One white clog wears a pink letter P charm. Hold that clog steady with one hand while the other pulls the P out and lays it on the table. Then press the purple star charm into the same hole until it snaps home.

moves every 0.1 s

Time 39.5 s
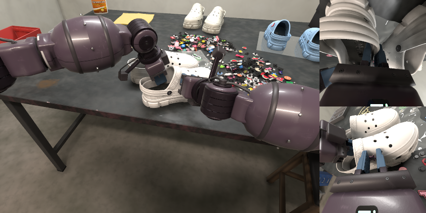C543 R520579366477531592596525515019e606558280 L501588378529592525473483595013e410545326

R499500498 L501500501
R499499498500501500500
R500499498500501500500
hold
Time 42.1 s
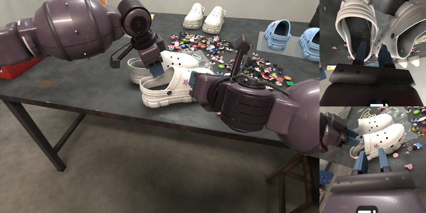C543 R524565346479531593596525513029e615551275 L497575375529592525473483595034e405540325

R501495495 L491463492
L493470494
L495481496
L497488498
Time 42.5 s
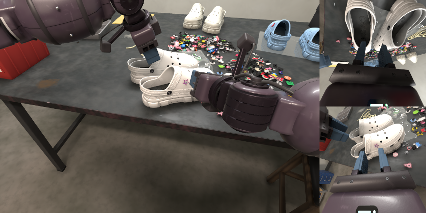C543 R524564345479531593596525513029e616550275 L494563372529592525472483595034e402533324

L499494498
R500499500
L500500500
hold
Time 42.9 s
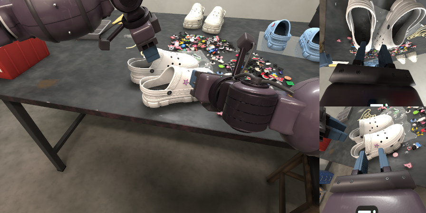C543 R524564345479531593596525513029e616550275 L494561372529592525473483595034e402532324

hold
hold
hold
hold
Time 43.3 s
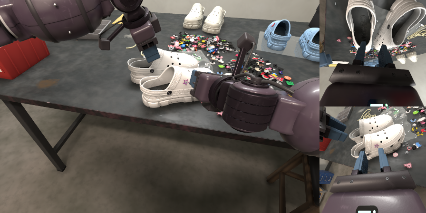C543 R524564345479531593596525513029e616550275 L494561372529592525473483595034e402532324

hold
hold
hold
hold
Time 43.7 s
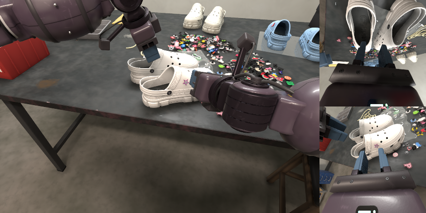C543 R524564345479531593596525513029e616550275 L494561372529592525473483595034e402532324

done
